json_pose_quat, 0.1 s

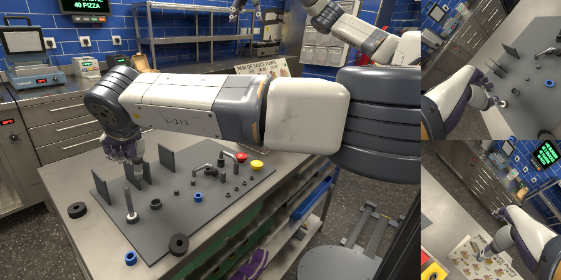R 623 -124 445, 0 0 -100, 100 0 0, 96, tips 15 -12 123, 21 106 124, 4 106 125, -13 107 122, -28 104 102. L 590 518 134, 0 -1 -100, -85 52 0, 12, tips 15 -27 124, 15 -66 125, 7 -43 74, -10 -40 66, -21 -40 59. Base. Camera 233 792 421, 46 -77 -45, -86 -51 0
{"right": {"position": [0.623, -0.124, 0.445], "rotation": [0.000, 0.707, 0.707, 0.000], "gripper": 0.096, "thumb": [0.015, -0.012, 0.123], "index": [0.021, 0.106, 0.124], "middle": [0.004, 0.106, 0.125], "ring": [-0.013, 0.107, 0.122], "little": [-0.028, 0.104, 0.102]}, "left": {"position": [0.590, 0.518, 0.134], "rotation": [0.003, 0.487, -0.873, 0.001], "gripper": 0.012, "thumb": [0.015, -0.027, 0.124], "index": [0.015, -0.066, 0.125], "middle": [0.007, -0.043, 0.074], "ring": [-0.010, -0.040, 0.066], "little": [-0.021, -0.040, 0.059]}, "base": [0.000, 0.000, 0.000]}

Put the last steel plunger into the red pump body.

{"right": {"position": [0.623, -0.125, 0.445]}, "left": {"position": [0.596, 0.547, 0.130], "rotation": [-0.001, 0.504, -0.864, 0.003], "gripper": 0.013, "middle": [0.007, -0.044, 0.073]}}
